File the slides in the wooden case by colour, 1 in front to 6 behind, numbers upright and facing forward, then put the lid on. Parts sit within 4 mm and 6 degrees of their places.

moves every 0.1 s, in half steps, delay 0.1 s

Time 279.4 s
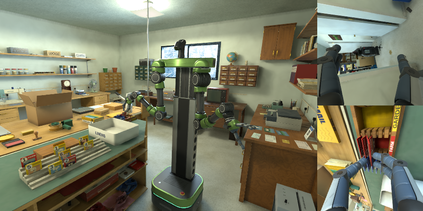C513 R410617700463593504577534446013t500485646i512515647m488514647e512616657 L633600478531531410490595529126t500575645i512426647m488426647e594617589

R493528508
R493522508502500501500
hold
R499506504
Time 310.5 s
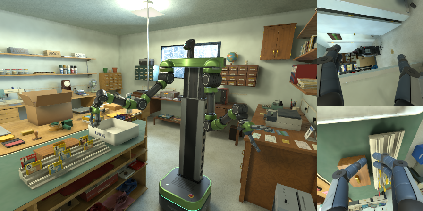C513 R379608543495597477582491443014t500484645i512514647m488514646e460573603 L651600470531531410490595529126t500575645i512426647m488426647e613617581

R486494434499500502500
R493496466
hold
hold
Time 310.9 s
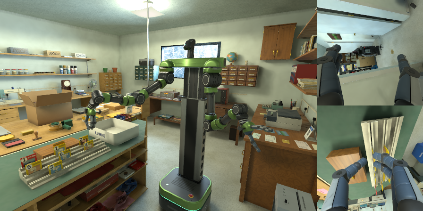C513 R377607536494597477582491443014t500484645i512514647m488514646e458563597 L651600470530531410490595529126t500575645i512426647m488426647e613617581

R501498503
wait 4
R501498504
hold
hold
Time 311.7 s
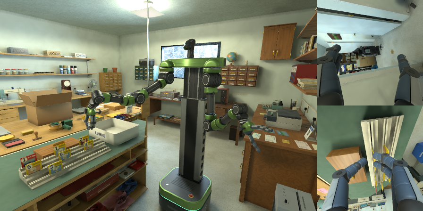C513 R377607536494597476582491443014t500484645i512514647m488514646e458563598 L651600470530531410490595529126t500575645i512426647m488426647e613617581

hold
hold
B504500500
B510501500
B518501500
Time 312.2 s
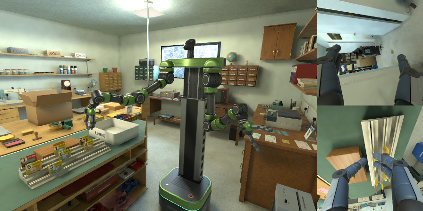C513 R376607536494597476582491443014t500484645i512514647m488514646e457563596 L651600469530531410490595529126t500575645i512426647m488426647e612617579

B525502500
B533502500
B539502500
B544502499
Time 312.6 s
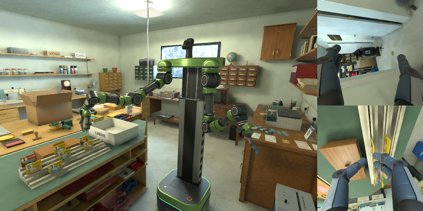C513 R369607524494597476582491443014t500484645i512514647m488514646e450563585 L643600457530531410490595529126t500575645i512426647m488426647e605617568

B548503499
B552504499
B555504500
B558504500
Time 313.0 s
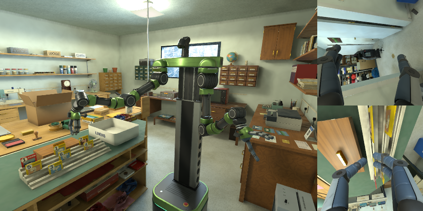C513 R357607507494597476582491443014t500484645i512514647m488514646e439563568 L631600439530531410490595529126t500575645i512426647m488426647e594617550

B559504500
B559503499
B558503499
B556503500
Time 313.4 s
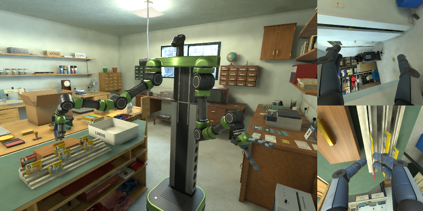C513 R344607486494597477582491443014t500484645i512514647m488514646e425563547 L617600418530531410490595529126t500575645i512426647m488426647e580617530

B553504500
B549503500
B544503499
B539502500
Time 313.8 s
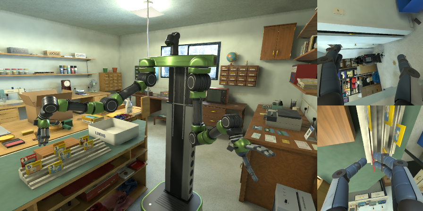C513 R332607468494597477582491443014t500484645i512514647m488514646e414563530 L606600400530531410490595529126t500575645i512426647m488426647e569617512

B533502500
B527502500
B519502499
B512501500
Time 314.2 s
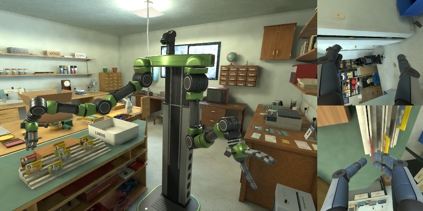C513 R325608459494597477581491443014t500484645i512514647m488514646e407564520 L599600390530531410490595529126t500575645i512426647m488426647e562617502

hold
hold
hold
hold
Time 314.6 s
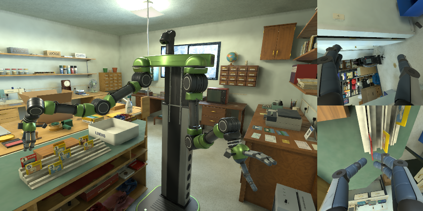C513 R325607458494597476582491443014t500484645i512514647m488514646e407564519 L599600390530531410490595529126t500575645i512426647m488426647e562617501

hold
R501502498
R505508497
R508518494
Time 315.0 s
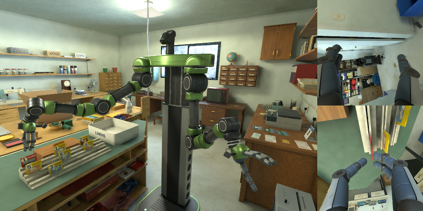C513 R325608458494597477582491443014t500484645i512514647m488514646e407563519 L599600390530531410490595529126t500575645i512426647m488426647e562617501

R508530494500498500500
R508538494
R505542497
R504540499t500504500i500496500m500496500
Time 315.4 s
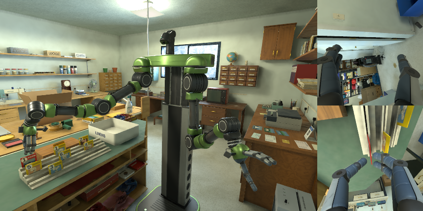C513 R326614456494597477582491443014t500484645i512514647m488514646e408564518 L599600390530531410490595529126t500575645i512426647m488426647e562617501

R501530503t500505500i500495500m500495500
R501520503t500505500i500495500
Rt500505500i500495500m500495500
R501502503t500505500i500495500m500495500
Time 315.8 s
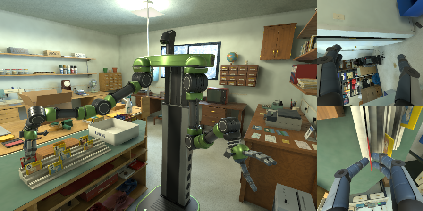C513 R326619456494597477582491443004t500489645i512510647m488510647e408564518 L599600390530531410490595529126t500575645i512426647m488426647e562617501

Rt500505500i500495500m500495500
Rt500501499i500499499m500499499
Rt500505497i500496498m500496498
Rt500508495i500494496m500494496
Rt500509496i500493497m500493497
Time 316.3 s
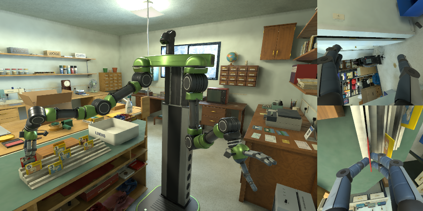C513 R326619456494597477582491443000t500491645i512508647m488508647e408564518 L599600390530531410490595529126t500575645i512426647m488426647e562617501

Ri500493497m500493497
R503498503
hold
R504496501
R506492500
R504486499
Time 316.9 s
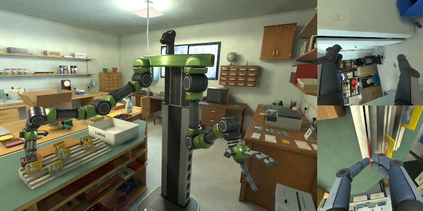C513 R327618456494597477582491443000t500492645i512507646m488508646e408564518 L599600390530531410490595529126t500575645i512426647m488426647e562617501

R504482501
R501478503
R503476503
R503472503
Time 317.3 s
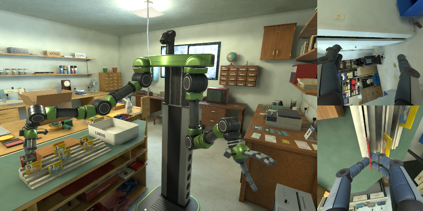C513 R327615456494597477582491443000t500492645i512507646m488508646e408564518 L599600390530531410490595529126t500575645i512426647m488426647e562617501

R501472503
R501478503
hold
hold
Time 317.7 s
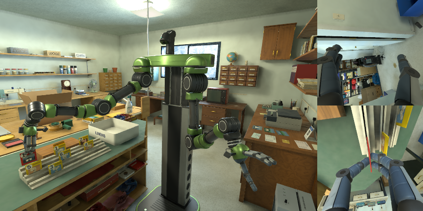C513 R327612456494597477582491443000t500492645i512507646m488508646e408564518 L599600390530531410490595529126t500575645i512426647m488426647e562617501

hold
R501486503
R502474501
R502464501
R503460503
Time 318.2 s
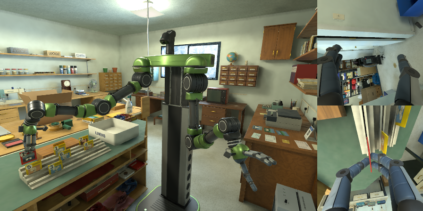C513 R327609456494597476582491443000t500492645i512507646m488508646e408563518 L599600390530531410490595529126t500575645i512426647m488426647e562617501

R503450503
R501438503
R501440503
R501450503
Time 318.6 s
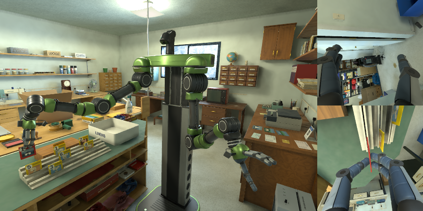C513 R327601456494597476582491443000t500492645i512507646m488508646e407561517 L599600390530531410490595529126t500575645i512426647m488426647e562617501

R501470503
hold
hold
hold
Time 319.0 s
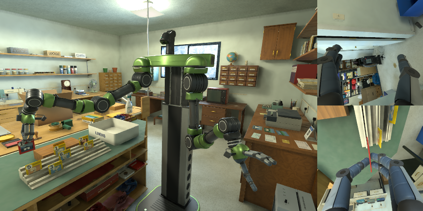C513 R327596456494597477582491443000t500492645i512507646m488508646e406560517 L599600390530531410490595529126t500575645i512426647m488426647e562617501

B499500500
B494499500
B486497500
B475494500
B464491500
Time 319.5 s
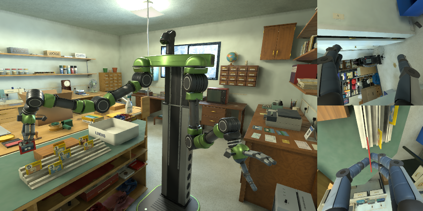C513 R328596458494597477582491443000t500492645i512507646m488508646e409560522 L600600392530531410490595530126t500575645i512426647m488426647e564617506

B455489499
B448488499
B441487499
B436486500
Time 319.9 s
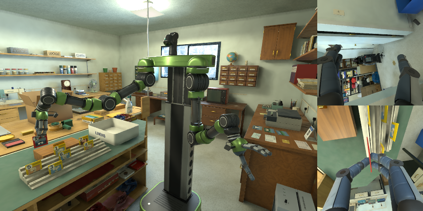C513 R336596478494597477582491443000t500492645i512507646m488508646e417560542 L608600412530531410490595529126t500575645i512426647m488426647e572617526

B434485500
R503496503 B433484500
B432484499
B434485499
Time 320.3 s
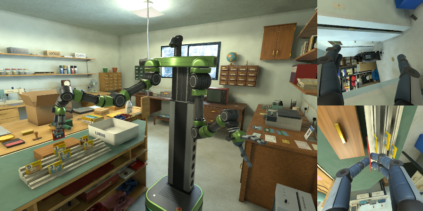C513 R348596504494597477582491443000t500492645i512507646m488508646e429560568 L620600438530531410490595529126t500575645i512426647m488426647e584617552

B438486499
B444487500
B450488500
B459490500
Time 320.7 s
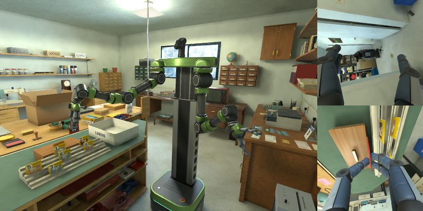C513 R358595529494597476582491443000t500492645i512507646m488508646e439559591 L630600462530531410490595529126t500575645i512426647m488426647e594617575

B468493499
B478495500
B488497500
hold
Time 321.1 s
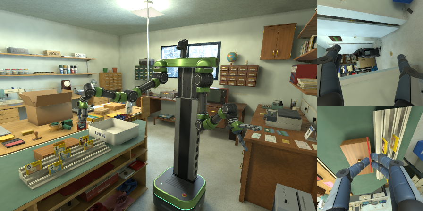C513 R363595541494597476582491443000t500492645i512507646m488508646e443559601 L635600473530531410490595529126t500575645i512426647m488426647e598617585

hold
hold
hold
hold
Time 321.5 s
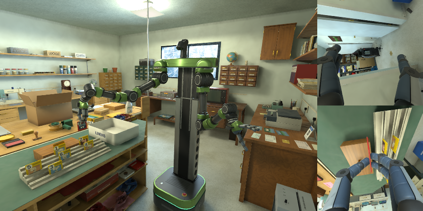C513 R363596540494597477582491443000t500492645i512507646m488508646e443560601 L635600472530531410491595530126t500575645i512426647m488426647e598617584

hold
hold
hold
hold
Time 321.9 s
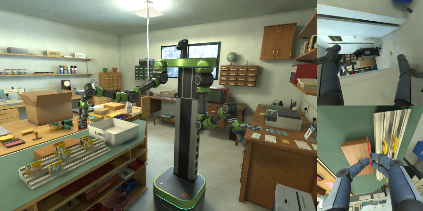C513 R363596541494597477582491443000t500492645i512507646m488508646e443560601 L635600473530531410490595529126t500575645i512426647m488426647e598617585

hold
hold
R503498505
R507496517
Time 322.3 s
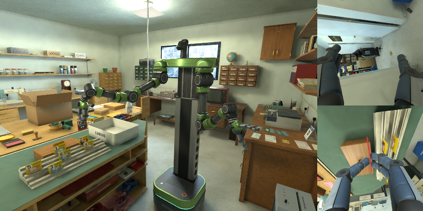C513 R363596541494597477582491443000t500492645i512507646m488508646e443560601 L635600473530531410490595529126t500575645i512426647m488426647e598617585

R512496534
R525498563497500501500
R534500592
R544504614497500501500
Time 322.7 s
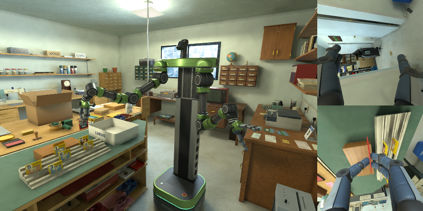C513 R366596549493597476582491443000t500492645i512507646m488508646e446571606 L635600473530531410490595529126t500575645i512426647m488426647e598617585

R545504623497500501500
R549506624
R546506625497500501500
R547506624
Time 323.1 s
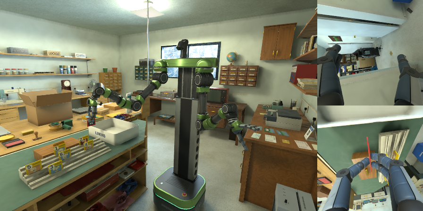C513 R374596570492596474582491443000t500492645i512507646m488508646e451587619 L635600473530531410490595529126t500575645i512426647m488426647e598617585

R546506625497500501500
R546506625
R546506625497500501500
R547504624
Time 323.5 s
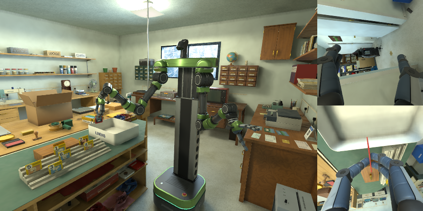C513 R381598589491596473582491443000t500492645i512507646m488508646e458598631 L635600473530531410490595529126t500575645i512426647m488426647e598617585

R547504624497498501500
R547504624
R547506624497500501500
R547506624
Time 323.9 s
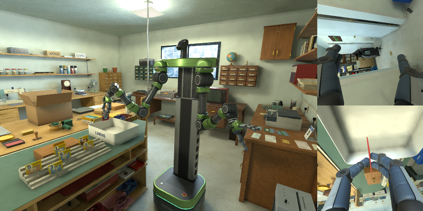C513 R388598611490595471582491444000t500492645i512507646m488508646e465606643 L635600473530531410490595529126t500575645i512426647m488426647e598617585

R547506624497500501500
R547506624
R547506624499500502500
R547504624499500502500
